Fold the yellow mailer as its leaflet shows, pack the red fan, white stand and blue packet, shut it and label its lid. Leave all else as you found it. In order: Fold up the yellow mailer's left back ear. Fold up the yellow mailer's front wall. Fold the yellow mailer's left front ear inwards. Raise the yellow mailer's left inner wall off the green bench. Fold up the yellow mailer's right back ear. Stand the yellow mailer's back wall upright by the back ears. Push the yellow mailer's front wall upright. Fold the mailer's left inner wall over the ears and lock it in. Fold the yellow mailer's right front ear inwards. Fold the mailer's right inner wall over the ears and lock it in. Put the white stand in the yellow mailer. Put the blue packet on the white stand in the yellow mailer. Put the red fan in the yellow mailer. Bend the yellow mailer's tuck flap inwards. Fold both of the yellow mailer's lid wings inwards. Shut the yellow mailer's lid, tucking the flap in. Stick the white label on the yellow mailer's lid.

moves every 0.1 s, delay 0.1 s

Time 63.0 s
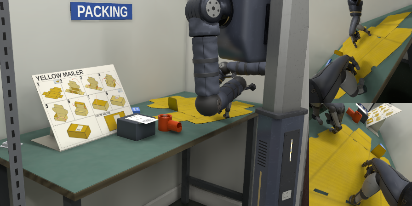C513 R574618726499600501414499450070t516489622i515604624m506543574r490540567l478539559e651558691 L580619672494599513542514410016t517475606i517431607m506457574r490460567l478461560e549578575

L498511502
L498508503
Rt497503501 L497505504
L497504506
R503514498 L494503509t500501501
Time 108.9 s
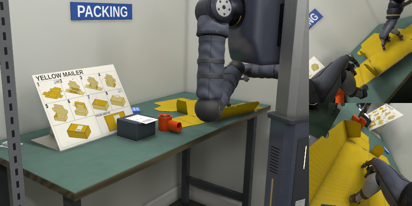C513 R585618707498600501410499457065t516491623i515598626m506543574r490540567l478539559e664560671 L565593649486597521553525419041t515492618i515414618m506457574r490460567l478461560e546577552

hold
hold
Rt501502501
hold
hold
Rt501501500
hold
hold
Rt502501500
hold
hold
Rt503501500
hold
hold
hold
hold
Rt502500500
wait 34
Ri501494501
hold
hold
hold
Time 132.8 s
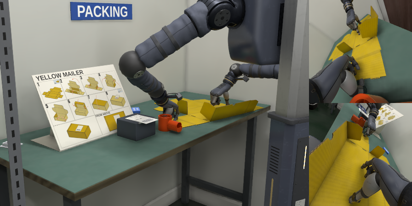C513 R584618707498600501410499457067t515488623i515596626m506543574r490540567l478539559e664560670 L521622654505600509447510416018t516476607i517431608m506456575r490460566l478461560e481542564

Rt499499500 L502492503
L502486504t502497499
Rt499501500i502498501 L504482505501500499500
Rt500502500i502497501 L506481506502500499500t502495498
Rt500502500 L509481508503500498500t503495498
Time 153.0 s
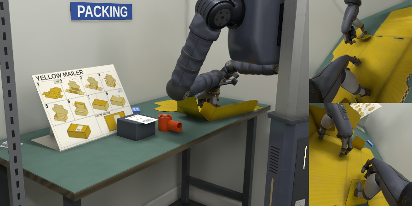C513 R576609728490599499403490480018t517523608i517569607m506544574r490541567l478539560e652555677 L568618686501600500522500402086t514503625i524402625m507403623r490459565l479461558e523569597

R518490517499507500500t500501499
R517495517499506500500e513495504
R515499515500505500500e511495504
R513501513500504500500
R509502509
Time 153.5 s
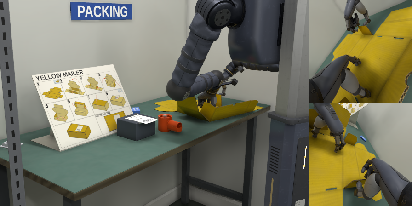C513 R585607735489599499401489489017t517524607i517569607m506544574r490541567l478539560e659553679 L568618686500600501522501402088t514505624i524401625m507403623r490459565l479461558e523569597

R503502505
hold
hold
hold
hold
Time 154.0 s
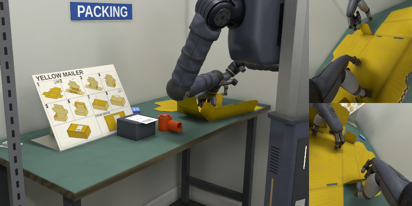C513 R586607736489599499401489489017t517524607i517569607m506544574r490541567l478539560e659553679 L568618686500600501522501402088t514505624i524401625m507403623r490459565l479461558e523569597

hold
R498501501
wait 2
R495505506505497500500t500502499i500499500
R491509510509493500500t501505499i501495500
R489509511510492500500
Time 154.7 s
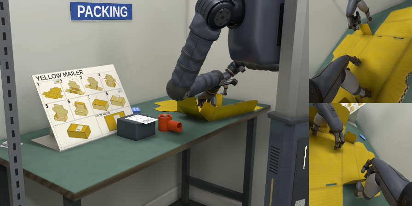C513 R584608737489599504402490486016t517525606i517569607m506544574r490541567l478539560e656553679 L568618686500600501522501402088t514505624i524401625m507403623r490459565l479461558e523569597

R491508510510492500500i500495500
R495506506506490499500t500502500i500495500
R499503502502487498500t499497500i500495500
R501503500501486497500t500497500i501495500
R501502500501487497500t500497500i501495500
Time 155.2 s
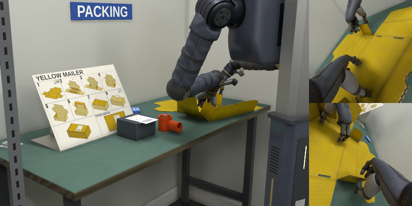C513 R582610740489598513406494465010t517527606i518560608m506543574r490541567l478539560e651550682 L568618686500600501522500402088t514505624i524401625m507403623r490459565l479461558e523569597

R502501501i500495500
R502501503500498499500i500495500
R503502503i501495500
R503500501t500502500i500498499r500500499
R506496493501500499500t501511497i502492495m500500498r500500498l501500498
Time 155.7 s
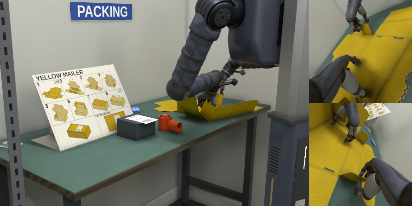C513 R584610740490599514410497456007t517526606i519553608m506543574r490541566l478539560e650548683 L568618686500600501522501402088t514505624i524401625m507403623r490459565l479461558e523569597

R510493485502500499500t500505500i500498500m499500500r500499500l501500500
R514492480504500501500t500504501m500500501
R517494479505500502500t500502500i499498500m500500501
R517499479506500503500t501514493i502488492m500500498r500500498l500500498
R516503479507500504500t503522487i505482485m500500497r500500497
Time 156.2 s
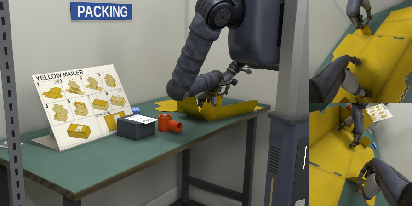C513 R591606731489597521410499456000t517534606i520549606m506543574r490540566l479539560e669555675 L568618686500600501522500402088t514505624i524401625m507403623r490459565l479461558e523569597

R516509479507500504500t503523486i504483485m500500497r500500497l501500497
R515513481506500503500m500500497r500500497l501500497
R512514485505500502500t503522485m500500497r500500497
R507511492t504522485m500500497r500500497l500500498
R498501503499500500500t503520487i504484486m500500497r500500497l500500498
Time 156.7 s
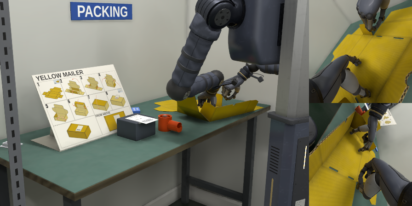C513 R599610720483593532410499456000t517538605i520548607m506544569r491539561l479539555e683558664 L568618686500600501522500402088t514505624i524401625m507403623r490459565l479461558e523569597

R492492510497500499500t503517489i503487489m500500497r500500497l500500498
R492493509t502511493i502492493m500500497r500501497l500501498
Rt502508495i502494495m500500497r500501497l500501498
R499501502t501506496i501496496m500500497r499501497l500501498
Rt501502498i501500499m500500497r499501497l500501498
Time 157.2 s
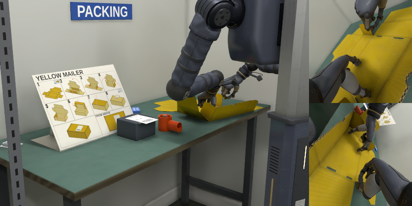C513 R597608722484594530410499456000t517538605i520548606m506544564r491540557l479540552e680557667 L568618686501600501522500402088t514505624i524401625m507403623r490459565l479461558e523569597

Rt500498500i500502501m500501498r499501499
Ri500502501m500501501r500502501l500501501
R496499506498500499500t500498501i500503501m500501502r500502502l500500501
R490495514495500498500t500494501i499510501m500499506r500500503l500500503
R485494520493500497500t499489502i497517501m500498508r500499505l501498506
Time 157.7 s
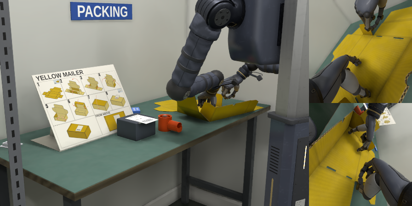C513 R595607725485595527410498457000t517535606i520554607m506544565r490542557l478541552e677557670 L568618686500600501522500402088t514505624i524401625m507402623r490459565l479461558e523569597

R483497521493500497500t499488502i497517501m500500506r500498508l501498507
R484500519494499497500t500492501i498511500m500500506
R487502517495499497500t500497499i499504499r500500504l500500502
R491497512497500498500r500500502l500500501
R495487506
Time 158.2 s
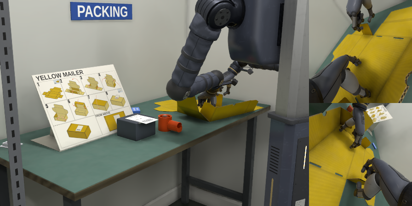C513 R589606733489598518410498456019t517523607i517571608m506543574r490540565l479539559e663552679 L568618686500600501522500402088t514505624i524401625m507403623r490459565l479461558e523569597

R499475503i500499500
R500466502
R499466502
R499474502
R499485501
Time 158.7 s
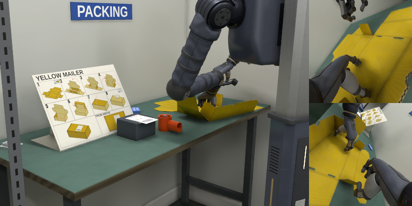C513 R588589733489598518410498456018t517523606i517570607m506543574r490540566l479539559e666549682 L568618686500600501522500402088t514505624i524401625m507403623r490459565l479461558e523569597

R499495502
R499500502
hold
hold
Rt500500501i500501502m500500501
Rt501495509i500509511m499501512
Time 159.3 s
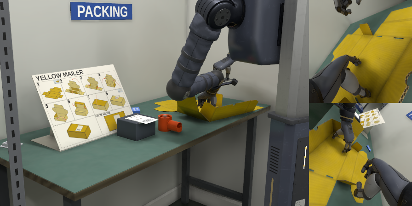C513 R588587733489598518410498456018t517523606i517570608m506543574r490540566l479539559e666548682 L568618686500600501522501402088t514505624i524401625m507403623r490459565l479461558e523569597

Rt502482517i501522517m498515535
Rt499471515i504529513m499537546
Rt500472507i506521505m501557535
Rt498484500i506508500m502546514
Rt498493499i503504499m501527502
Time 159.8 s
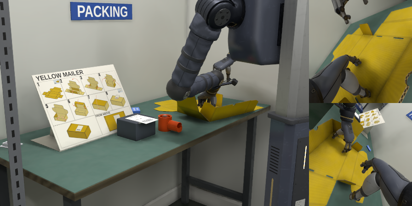C513 R588587733489598518410498456094t517491624i522602625m506597626r490540566l479539559e666548682 L568618686500600501522500402088t514505624i524401625m507403623r490459565l479461558e523569597

Rt498497499m500510499
hold
hold
R498503503498499499500t500509501i500493501m500495500
R497505505498498499500t500510501i500496501
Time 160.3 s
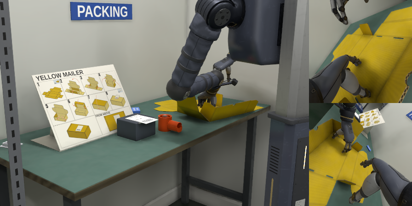C513 R588588734490598517410498456096t515490623i523603625m506605625r490540566l479539559e665548682 L568618686500600501522500402088t514505624i524401625m507403623r490459565l479461558e523569597

R497506506497497499500t500508501i500494500m500495500
R497507506497496499500t500506500i500495500m500495500
R496507507497496499500t500506500m500495500
R496508507497496499500t500506500i500495500m500495500
R496508507497495499500t500506500i500495500m500495500
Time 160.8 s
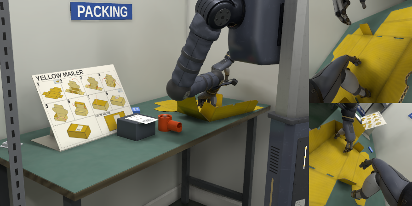C513 R587591736490599511414497450078t515503624i523594625m506597625r490540566l479539559e658546685 L568618686500600501522500402088t514505624i524401625m507403623r490459565l479461558e523569597

R497508507497495499500t500506500i500495500m500495500
R496508507497496499500t500506500i500495500m500495500
R496509507497496499500t500505500i500495500m500495500
R497510506497496499500t500504500i500495500m500495500
R497511505497497499500t500504500i500495500m500495500
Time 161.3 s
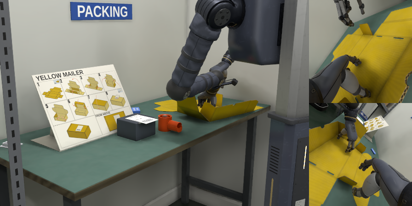C513 R586595739491600504418495442060t515512624i523585625m506588625r490540566l479539559e649541688 L568618686500600501522501402088t514505624i524402625m507403623r490459565l479461558e523569597

R498511504t500504500i500495500m500495500
R498509503t500504500i500495500m500495500
R499508502t500503500i501495500m500495500
R499508502t500503500i501495500m501495500
R498509501t500503500i500495500m501495500
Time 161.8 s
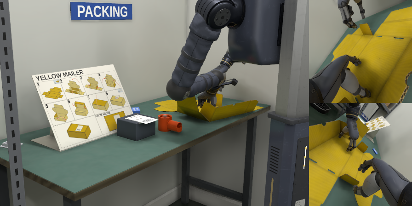C513 R585599739491600503419495442047t515517624i524577625m506580625r490540566l479539559e645540689 L568618686500600501522500402088t514505624i524401625m507403623r490459565l479461558e523569597

R498508501t500503500i500495500m500495500
R499508502t500503500i500495500m500495500
R499508502t500503500i500495500m500495500
R498508501t500503500i500495500m500495500
R499508501t500504500i500495500m500495500
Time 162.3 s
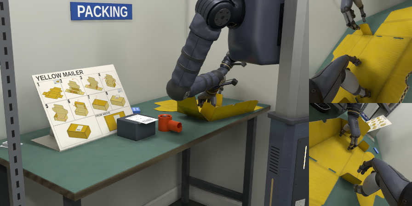C513 R585603739491600503419495442035t515521624i524570625m506572625r490540566l479539559e643541688 L568618686500600501522501402088t514505624i524401625m507403623r490459565l479461558e523569597

R499508502t500504500i500495500m500495500
R499508502t500504500i500495500m500495500
R498507502t500504500i500495500m500495500
R499507501t500504500i500495500m500495500
R499507501t500504500i500495500m500495500
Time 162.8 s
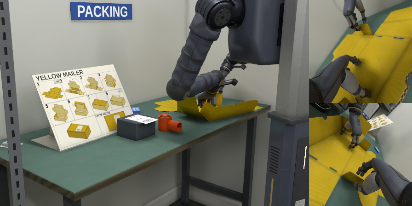C513 R585606739491600503419495442022t515527624i524562626m506564625r490540566l479539559e641540688 L568618686500600501522500402088t514505624i524401625m507403623r490459565l479461558e523569597

R499507501t500504500i500494500m500495500
Rt500504500i500494500m500495500
R499502502t500505500i500494500m500495500
Rt500505500i500494500m500494500
Rt500505500m500494500
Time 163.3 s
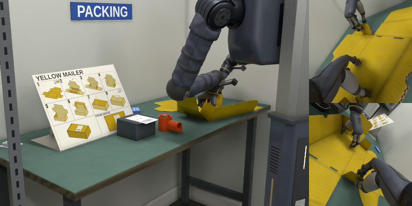C513 R585607739491600503419495442006t515533624i524553626m506556626r490540566l479539559e641540688 L568618686500600501522500402088t514505624i524401625m507403623r490459565l479461558e523569597

Rt500505500m500494500
Rt499505500
Rt500509497i498494498m499496498r500500499
Rt503525489i496486494m499489493r500500497l500501498
Rt505538478i493479489m498482487l501500497
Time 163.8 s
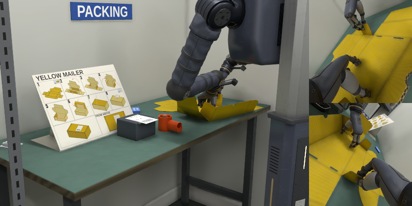C513 R585607739491600503419495442000t515538624i524550626m507551625r490540565l478539559e641540688 L568618686500600501522500402088t514505624i524402625m507403623r490459565l479461558e523569597

R499501501500499500500t506540475i492478488m497481486r500500497l501501497
R502499498504500503500t506541475i491477488m497480487r500500497l501501498
R505496493508500506500r500500497l500500498
R508494489511501508500r500500497l500500498
R510494487513501509500m498480487r500500497l500500498e551522478
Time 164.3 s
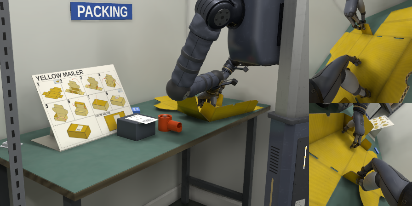C513 R586606736484598514419495441000t515538624i524549625m506550625r490540560l479540554e654549683 L568618686501600501522500402088t514505624i524402625m507403623r490459565l479461558e523569597

R512495485513501510500
R512496484513501510500r500501498l500501498
R512498484514501510500
R512500484514500511500
R512503483514500511500r499501499l500501499
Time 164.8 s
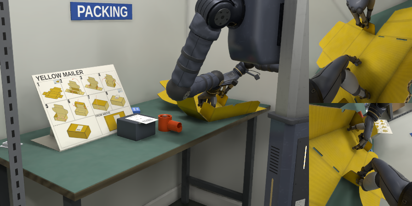C513 R592603729467586539419495442000t515538624i524549625m506550625r490541557l478541552e677557668 L568618686501600501521501402090t512508623i524402625m508403623r490459565l479461558e523569597

R512506482514500510500
R513510482511500508500
R514514483508500506500t508542475m498481488r500501499
R513518485504500503500
R510520487501500500500
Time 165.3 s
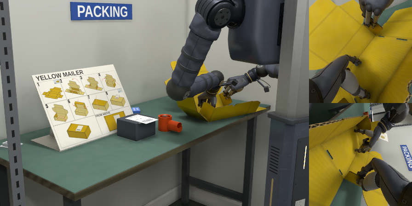C513 R598604721455569556419495441000t513538624i524549625m506550624r490542556l478542551e689561653 L568618685500600501521501402090t512507624i524402625m508402623r490459565l479461558e523569597

R507519491
hold
R501514500
hold
hold
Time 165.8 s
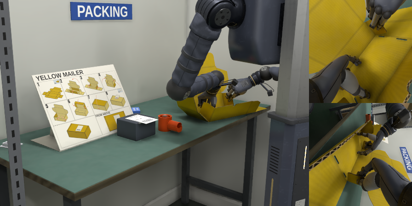C513 R600606719455569557419495441000t512538624i524549625m506550624r490542556l478542551e691562650 L568618685500600501521501402090t512507624i524401625m508402623r490459565l479461558e523569597

R500512501
R502510497497503498500
R504508493497506498500
R505509492
R505510493
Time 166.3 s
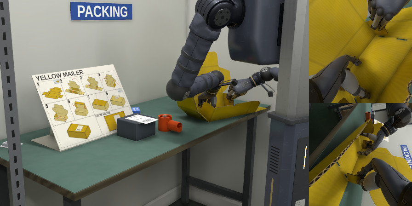C513 R601607717458569558416495446000t512538624i524549625m506550624r490542556l478542551e693562648 L568618685501600501521501402090t512507623i524402625m508402623r490459565l479461558e523569597

R504509495
hold
R499501502
R496497506
R497497506
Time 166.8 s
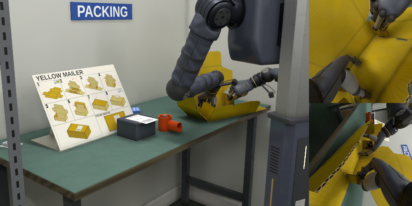C513 R601607717458570558416495446000t512538624i524549625m506550625r490542556l478542551e693562648 L568618685500600501521501402090t512507623i524402625m508402623r490459565l479461558e523569597

R499500502499501499500
R500502501t509542475m498480487r500501500
hold
R500501502t506533484i494483492m498485490
R497498508497500498500t502512496i498494498m500494497
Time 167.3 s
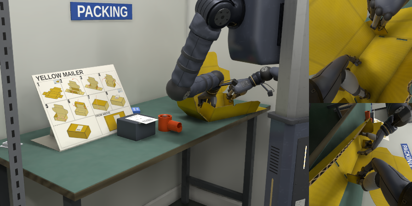C513 R600606717459570558416495446000t512538624i524549625m506550625r490543556l478542551e692561649 L568618686500600501521501402090t512508623i524402625m508402623r490459565l479461558e523569597

R493494514495500497500t500499500i500501500m500501500r500499500
R491494517491500494500t500499499i500503500m499502500
R489495517488500492500t500498500i500504501m499503500
R489496517486499491500t501498500i500505501m500504500
R489498517486499491500t502490500i500515500m500513500r500498503l501498502
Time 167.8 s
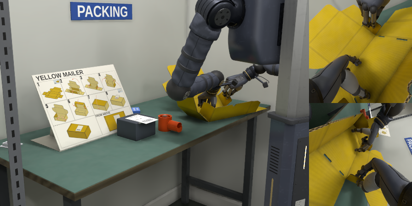C513 R596603724467583544416495447004t512534624i524553626m506554625r490542556l478542551e684559662 L568618685500600501521501402090t512507623i524402625m508402623r490459565l479461558e523569597

R489500517487499492500t502484500i500519499m500519500r500499506l500499503
R489502516487500492500t502489500i500516499r500499506l500498506
R490502515488500492500t501495500r500500503
R491501514490500493500t501500500r500500502l500500503
R494491509491505495500r500500502l501500502
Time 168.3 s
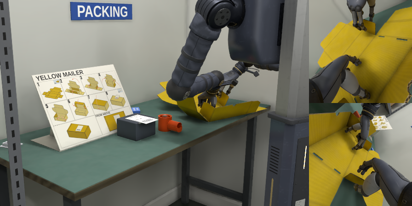C513 R592604731480595524415495447037t514521624i524572625m506572625r490540563l478539557e669554676 L568618685500600501521501402090t512507623i524402625m508402623r490459565l479461558e523569597

R497479504492510497500r500500502
R499471502493514497500r500500502
R499469503493515496500r500500502l500500501
R498472503493514497500
R498477503494512498500
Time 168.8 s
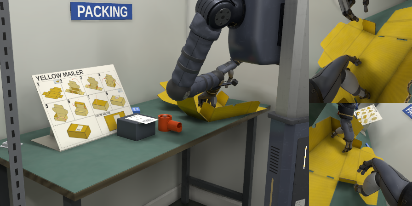C513 R591589731490598514405495469037t515521624i524572625m506573625r490540566l479539559e671550679 L568618685500600501521501402090t512507623i524402625m508402623r490459565l479461558e523569597

R498488502
R498497502499502499500
hold
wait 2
Rt500493501i500509500m500504500r500500501
Rt499475501i500529497m500519500r499502515l501498505
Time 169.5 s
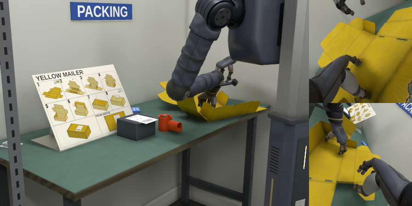C513 R591585731492599512403496475040t515519624i524575625m506574625r490540566l479539560e671549679 L568618685500600501521501402090t512507623i524402625m508402623r490459565l479461558e523569597

Rt499458493i498545489m499534496r496523541l499506529
Rt498456485i497540486m498546487r494564544l494539544
Rt499469483i497528485m498538484r498585518l490580521
Rt501484488r500563496l490574495
Rt502494494r503528490l496540482
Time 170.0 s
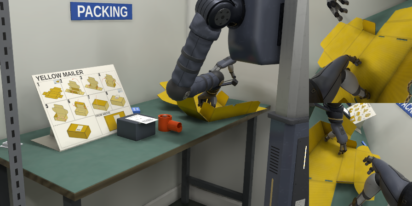C513 R591585731492599512403495475096t513467611i521627610m504626612r486614612l470599603e671549679 L568618685500600501521501402090t512507623i524402625m508402623r490459565l479461558e523569597

Rt502498497m500502498r501509495l501512489
R499502502499501500500l502505494
R499502502498506499500
R499503501497511497500l500502498
R499503500497515496500l500502498
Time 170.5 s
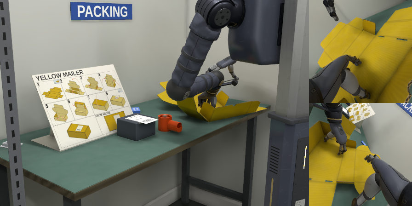C513 R591585731494599511402496481096t515464606i521630607m504630608r487631604l470624584e672550679 L568618685500600501521501402090t512507623i524402625m508402623r490459565l479461558e523569597

R499504499496516495500l500501499
R499504499496517495500
R499503500496517495500
R499503500496517495500
R499503499496517496500
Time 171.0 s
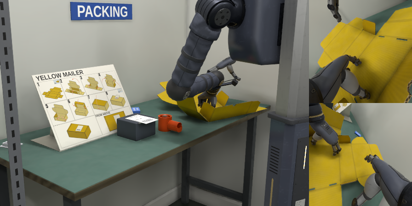C513 R592586730505600504401505512096t515464606i521630607m504630608r487631604l469625583e672551678 L568618685500600501521501402090t512507623i524402625m508402623r490459565l479461558e523569597

R499504499496517496500
R499504500496517495500
R499503500496517495500
R499503500496517495500
R499504500496517495500
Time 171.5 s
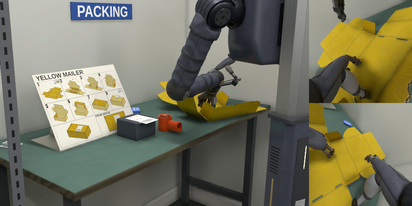C513 R592587728513599494411514543096t515464606i521630607m504630608r487631604l469625583e670552677 L568618685500600501521501402090t512507623i524402625m508402623r490459565l479461558e523569597

R499503500495517495500
R499503500495517495500
R500504500496517495500
R500506500496517495500
R500509500496516496500
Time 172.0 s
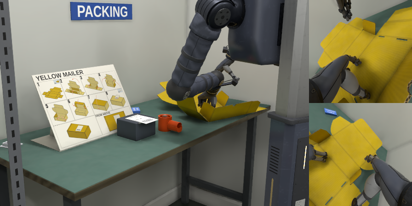C513 R593588726518597481431526568096t515464606i521630607m504630608r487631604l469625583e665554677 L568618685500600501521501402090t512507623i524402625m508402623r490459565l479461558e523569597

R500519500497514496500
R500528500498510497500
R502529497499505498500
R505524493
R508514488501500501500
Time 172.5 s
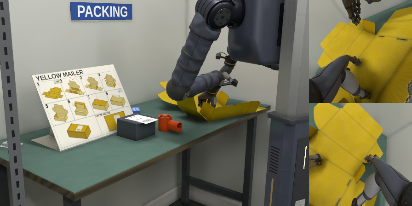C513 R594599724518595474447532578096t515464606i521630607m504630608r487631604l469625583e664558673 L568618685500600501521501402090t512507623i524402625m508402623r490459565l479461558e523569597

R511506485503500503500e525505488
R514500483506500504500
R515499480508500505500
R516501478508500506500m500495503
R517503477507500505500m500494504
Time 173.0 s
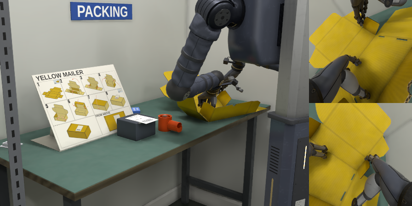C513 R602600714509599487444516582096t515464606i521630607m504635605r487631604l469625583e681560663 L568618685500600501521501402090t512507623i524402625m508402623r490459565l479461558e523570597

R516505478504500503500m500493504
R515507479502500502500m500492505
R514511481m500491505
R512514484
R508513491m500489506
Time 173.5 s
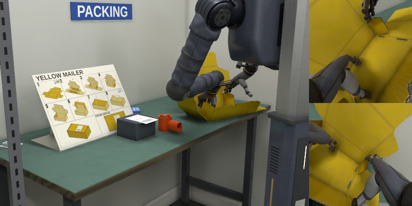C513 R608601704504600495444507582096t515464606i521630607m504635605r487631604l469625583e694559653 L568618685500600501521501402090t512507624i524402625m508402623r490459565l479461558e523570597

hold
R501509500m500488507
Rm500489507
Rm500489507
hold
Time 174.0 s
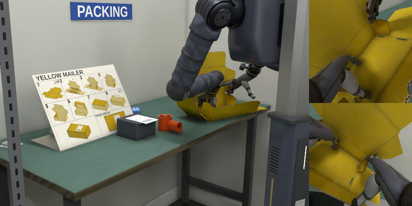C513 R610602702503600496444505582096t515464606i521630607m504630607r487631604l469625583e695559652 L568618685500600501521501402090t512507624i524401625m508402623r490459565l479461558e523570597

Rm500491507
R501512501498500498500
R501515501501500501500
R501516500501500502500
R501516500501500501500
